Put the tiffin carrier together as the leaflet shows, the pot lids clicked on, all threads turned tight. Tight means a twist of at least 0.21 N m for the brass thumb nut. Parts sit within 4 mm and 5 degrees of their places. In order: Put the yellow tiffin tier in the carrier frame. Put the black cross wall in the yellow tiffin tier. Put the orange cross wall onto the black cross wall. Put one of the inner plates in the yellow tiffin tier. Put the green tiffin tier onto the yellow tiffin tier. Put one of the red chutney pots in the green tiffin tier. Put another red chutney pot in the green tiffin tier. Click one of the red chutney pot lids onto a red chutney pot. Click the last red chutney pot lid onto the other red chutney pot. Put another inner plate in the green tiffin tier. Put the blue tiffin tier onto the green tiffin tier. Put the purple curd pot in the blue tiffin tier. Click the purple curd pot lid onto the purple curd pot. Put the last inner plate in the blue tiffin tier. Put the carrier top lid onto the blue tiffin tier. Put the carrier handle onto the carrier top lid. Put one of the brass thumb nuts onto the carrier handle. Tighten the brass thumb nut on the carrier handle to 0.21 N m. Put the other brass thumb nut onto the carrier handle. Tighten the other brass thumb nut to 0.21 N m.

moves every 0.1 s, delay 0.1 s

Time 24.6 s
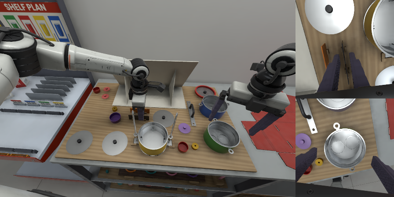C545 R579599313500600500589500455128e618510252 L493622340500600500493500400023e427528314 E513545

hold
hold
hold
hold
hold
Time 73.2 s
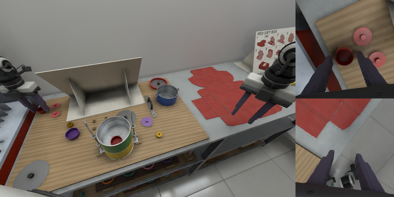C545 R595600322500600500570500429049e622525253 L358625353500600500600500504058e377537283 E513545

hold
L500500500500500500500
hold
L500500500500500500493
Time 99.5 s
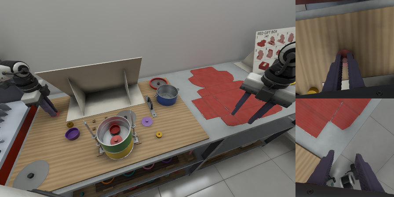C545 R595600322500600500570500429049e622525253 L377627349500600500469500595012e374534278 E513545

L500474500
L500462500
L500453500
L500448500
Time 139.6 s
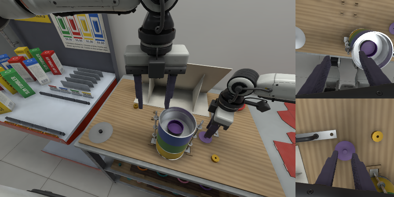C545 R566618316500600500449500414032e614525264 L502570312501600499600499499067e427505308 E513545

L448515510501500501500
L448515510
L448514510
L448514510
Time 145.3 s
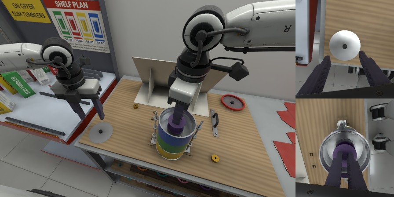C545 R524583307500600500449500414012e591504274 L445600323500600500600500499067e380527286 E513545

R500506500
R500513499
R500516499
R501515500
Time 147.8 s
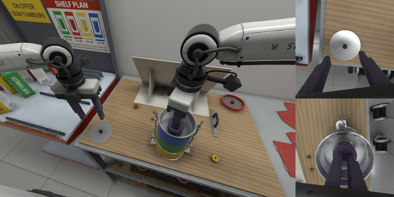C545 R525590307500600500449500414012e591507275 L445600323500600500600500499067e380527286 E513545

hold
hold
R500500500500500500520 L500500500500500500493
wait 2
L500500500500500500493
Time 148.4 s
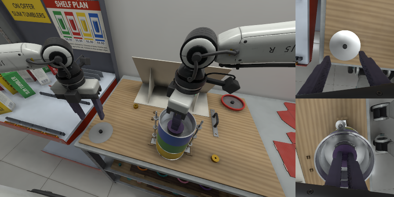C545 R525591307500600500449500414020e591508275 L445600323500600500600500499063e380527286 E513545

L500500500500500500493
L500500500500500500493
L500500500500500500493
L500500500500500500493
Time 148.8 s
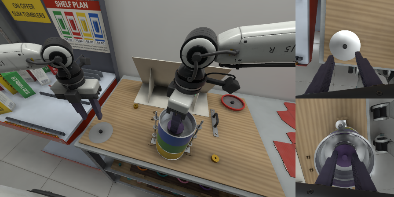C545 R525591307500600500449500414032e591508275 L445600323500600500600500499049e380527286 E513545

L500500500500500500493
L500500500500500500494
R500498500 L500502500
R500489500e498491497 L500510500
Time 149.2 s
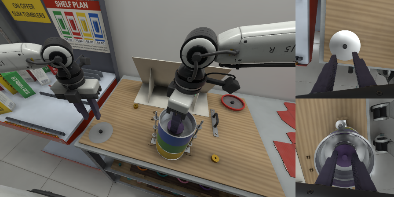C545 R525591307500600500449500414032e591508275 L445600323500600500600500499036e380527286 E513545

R501478500 L500520500
R507466499 L500530500
R516459497 L500537500
R529465493 L500533500
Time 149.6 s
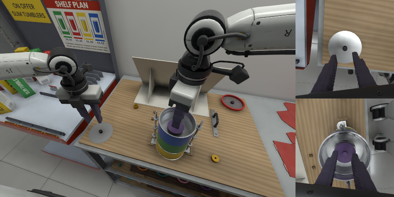C545 R526582307500600500449500414032e592503272 L445608323499600500600501499036e380530287 E513545

R542478490500501499500 L500523500
R549493489 L500512500
R551504489
R552509489499500500500e535512469 L500500500500500499500
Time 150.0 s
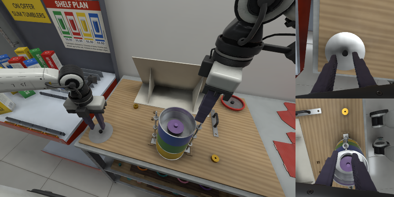C545 R545571303500600501449501414032e610503258 L445619323499600500600501499036e381533288 E513545

R551511488e533514467
R551511488e530516466
R551511489e527517466 Le501496501
R551510489500501499500e524517465
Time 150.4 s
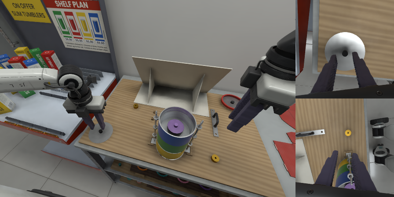C545 R568576297500600500449500414032e623510243 L444618323500600500600500499036e381533287 E513545

R551510489
R551510489 L500500500
R551511489
R552511489
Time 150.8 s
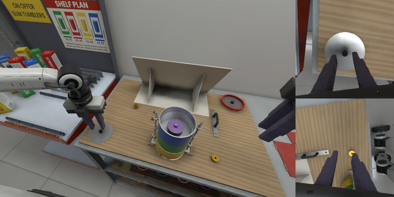C545 R590580292500600501448500415032e632519227 L445619323500600500600500499036e381532288 E513545

R552510489
R551510488499501499500
R551510489
R551510489
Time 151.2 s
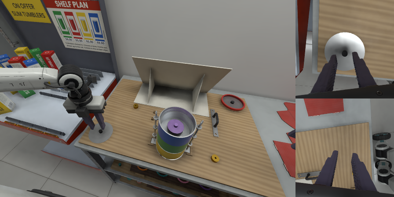C545 R610584288500600500447500415032e634525217 L445618323500600500600500499036e381532288 E513545

R551510489
R551510489
R551511489500501500500
R551511489
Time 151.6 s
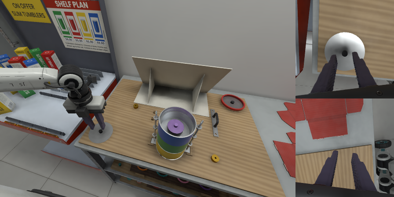C545 R632589283500600500447500415032e635531209 L445619323500600500600500499036e381532288 E513545

R551510489
R551510489
R551511490e499498502
R551511490e499496505
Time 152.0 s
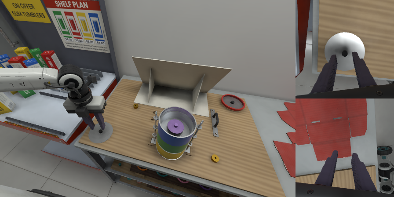C545 R655594278499600500446499416032e635533206 L445619323500600500600500499036e381532288 E513545

R548509491e500496510
R537509493e500499510
R524509496e499498507
R512505499
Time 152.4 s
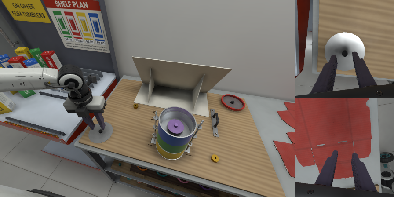C545 R674598273499600500446499416032e635531210 L445618323500600500600500499036e381532288 E513545

R504501500
R500500500500501499500
hold
hold
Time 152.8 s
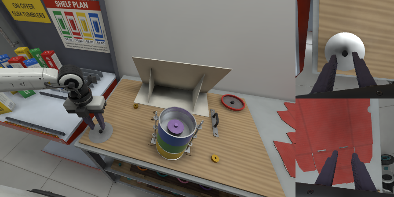C545 R678600273500600500446500416032e635531211 L445619323500600500600500499036e381532288 E513545

L500507500
L500514500
L500516500
L500514500
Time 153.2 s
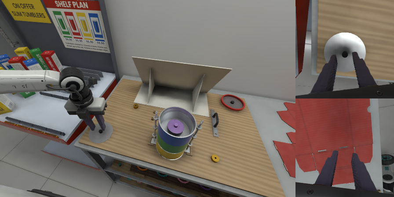C545 R678600273500600500446500416032e635531211 L445622323500600500600500499036e381533288 E513545

L500513500
L501511500
L500506500
hold
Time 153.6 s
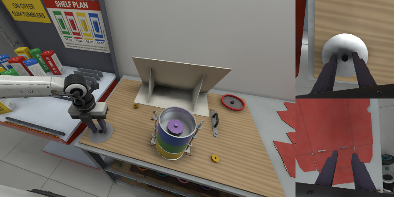C545 R678600273500600500446500416032e635531211 L445627323500600500600500499036e382535289 E513545

hold
hold
L501500500500500500464
hold
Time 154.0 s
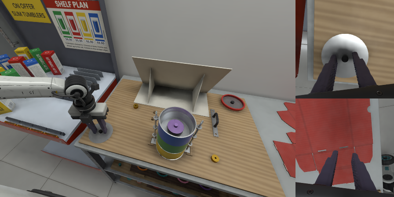C545 R678600273500600500446500416032e635531211 L445628323500600500600500499036e382535289 E513545

L500500500
hold
hold
hold
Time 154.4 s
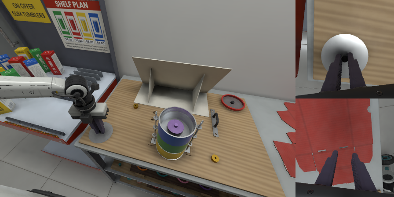C545 R678600273500600500446500416032e635531211 L445628323500600500600500499014e382535289 E513545

L500495500
L500487500
L501475500
L503462500
L508453499
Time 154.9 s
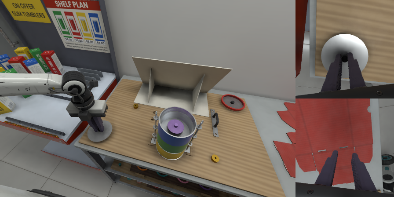C545 R678600273500600500446500416032e635531211 L445622323500600500600500499014e381534288 E513545

L513450497500500499500e503482501
L519451495
L525454494499500499500
L532458494499500499500
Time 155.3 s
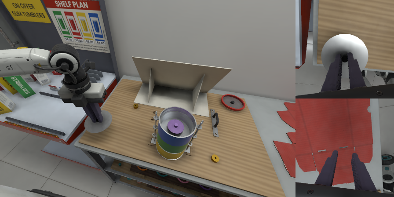C545 R678599273500600500446500416032e635531211 L452598322502600500600498499014e384525290 E513545

L537462493500500498500
L541467492500500498500
R500500500 L544472491500500498500e532478519
L547475491500500498500e535478518
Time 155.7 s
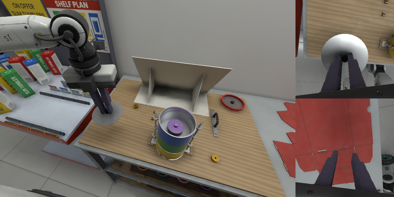C545 R678599273500600500446500416032e635531211 L466584319503600500600497499014e392519296 E513545

L549477490500500498500e537481517
L549479490499500498500e539482515
L549479491500500498500
L549479491500500498500
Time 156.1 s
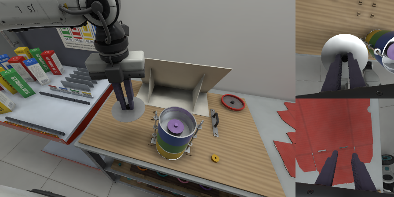C545 R678599273500600500446500416032e635531211 L487573314506600500600494499014e409509303 E513545

L549479490500500497500
L549482490
L550488490500500498500
L545503491500500498500
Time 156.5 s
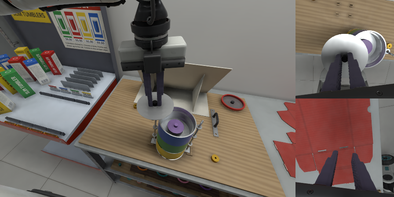C545 R678599273500600500446500416032e635531211 L508565310508600500600492499014e428503307 E513545

L536524493
L523535496
L510532498500500498500
L502521500
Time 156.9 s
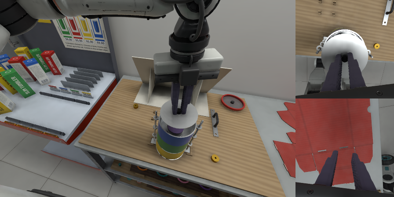C545 R678599273500600500446500416032e635531211 L524572307509600499600491499014e443505309 E513545

L499509500
L499502500
hold
hold
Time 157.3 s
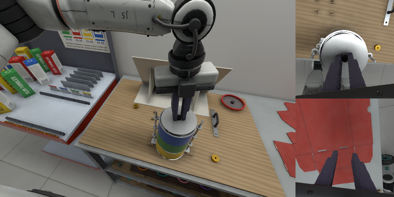C545 R678599273500600500446500416032e635531211 L525578307511599500599489499014e442508310 E513545

L500501501
L500502502
L500503501
L500503500
L500504500
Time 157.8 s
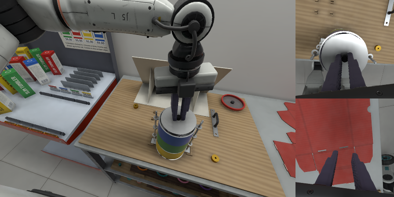C545 R678599273500600500446500416032e635531211 L525579307511599499599489499014e443508310 E513545

L500505500
L500505500
L499505500
L499506500500500502500
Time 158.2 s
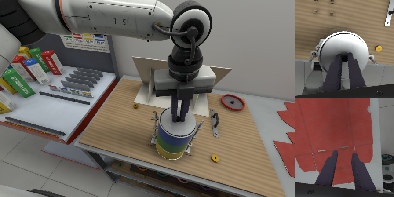C545 R678599273500600500446500416032e635531211 L525581307511599499599489499014e443509310 E513545

L499506500500500503500
L500507500500500505500
L501507500500500506500
L501506500500500505500
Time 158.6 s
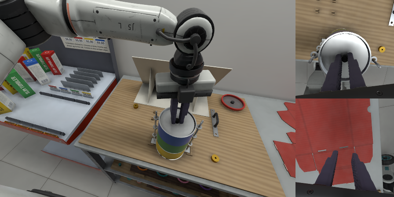C545 R678599273500600500446500416032e635531211 L525584307506600499600494499014e446510311 E513545

L500505500501500504500
L500504500
L500501500
hold
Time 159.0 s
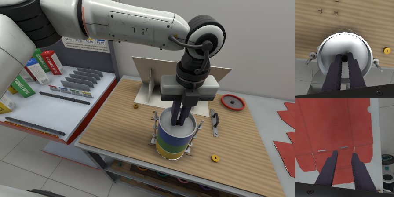C545 R678599273500600500446500416032e635531211 L525586307500600500600500499014e450510310 E513545

hold
R500500500500500500506 L500501500499500500522
hold
hold
hold
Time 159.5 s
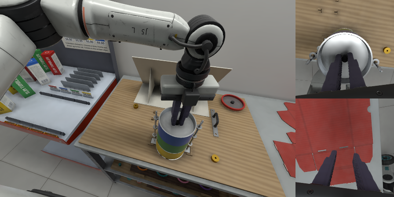C545 R678599273500600500446500416038e635531211 L525586307500600499600500499014e450510310 E513545

hold
hold
R503504502 L500494500500502500500
R510511505 L499484500500504500500
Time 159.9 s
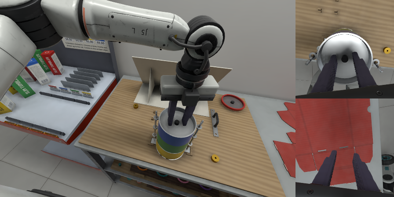C545 R678600273500600500446500416038e635531211 L525586307500600499600500499036e450510310 E513545

R515521508 L494478507500512500500
R519531511 L485478517500523500500
R516533510 L479486525500530500500e480499501
R509528505 L477497527500532500500e479505503
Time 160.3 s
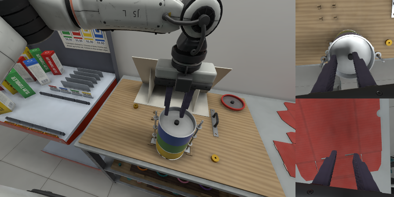C545 R684610276500600499446499416038e635531220 L520577312500600499597500474036e446508310 E513545

R504518501 L477503525501533500500
R501507500 L478504524501533500500
R500501501 L480504523500533500500
L480504522500533501500
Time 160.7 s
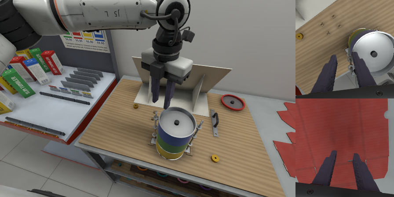C545 R686617277500600500446500416038e634534225 L511578323500600500573500432036e437512311 E513545

L481505521500533500500
L482504520500534500500
L482504521501534500500
L483503521501533500500
